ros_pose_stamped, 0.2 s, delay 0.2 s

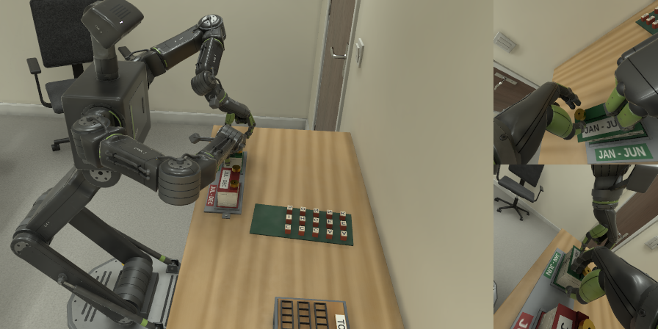R 372 25 76, 0 29 -96, 2 96 29, 33, tips 15 22 125, 24 71 125, 6 71 125, -10 41 65, -21 39 60. L 401 137 96, 7 1 -100, -97 -23 -7, 33, tips 15 -23 124, 24 -71 126, 6 -71 125, -10 -41 64, -21 -39 59. Base. Camera 469 -1238 880, -2 84 -55, 100 5 3
right_pose: {position: {x: 0.3718, y: 0.0251, z: 0.0761}, orientation: {x: 0.008, y: 0.989, z: 0.145, w: 0.001}}
right_gripper: {position: 0.0335}
right_thumb: {thumb_x: 0.0152, thumb_y: 0.0224, thumb_z: 0.1245}
right_index: {index_x: 0.0239, index_y: 0.0710, index_z: 0.1251}
right_middle: {middle_x: 0.0063, middle_y: 0.0708, middle_z: 0.1253}
right_ring: {ring_x: -0.0098, ring_y: 0.0407, ring_z: 0.0655}
right_little: {little_x: -0.0215, little_y: 0.0388, little_z: 0.0596}
left_pose: {position: {x: 0.4012, y: 0.1373, z: 0.0958}, orientation: {x: -0.784, y: 0.619, z: -0.027, w: 0.026}}
left_gripper: {position: 0.0330}
left_thumb: {thumb_x: 0.0152, thumb_y: -0.0229, thumb_z: 0.1243}
left_index: {index_x: 0.0236, index_y: -0.0706, index_z: 0.1256}
left_middle: {middle_x: 0.0062, middle_y: -0.0712, middle_z: 0.1254}
left_ring: {ring_x: -0.0100, ring_y: -0.0412, ring_z: 0.0644}
left_little: {little_x: -0.0215, little_y: -0.0392, little_z: 0.0591}
base: {forward: 0.0000, left: 0.0000, turn_left: 0.000}

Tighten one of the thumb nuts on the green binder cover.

right_pose: {position: {x: 0.3711, y: 0.0225, z: 0.0676}, orientation: {x: 0.009, y: 0.991, z: 0.135, w: -0.005}}
right_gripper: {position: 0.0325}
right_thumb: {thumb_x: 0.0152, thumb_y: 0.0222, thumb_z: 0.1244}
right_index: {index_x: 0.0240, index_y: 0.0711, index_z: 0.1251}
right_middle: {middle_x: 0.0062, middle_y: 0.0690, middle_z: 0.1262}
right_ring: {ring_x: -0.0098, ring_y: 0.0407, ring_z: 0.0652}
right_little: {little_x: -0.0213, little_y: 0.0389, little_z: 0.0597}
left_pose: {position: {x: 0.4015, y: 0.1368, z: 0.0926}, orientation: {x: -0.851, y: 0.524, z: -0.017, w: 0.032}}
left_gripper: {position: 0.0328}
left_thumb: {thumb_x: 0.0157, thumb_y: -0.0227, thumb_z: 0.1243}
left_middle: {middle_x: 0.0062, middle_y: -0.0718, middle_z: 0.1255}
left_ring: {ring_x: -0.0100, ring_y: -0.0402, ring_z: 0.0660}
left_little: {little_x: -0.0211, little_y: -0.0392, little_z: 0.0588}
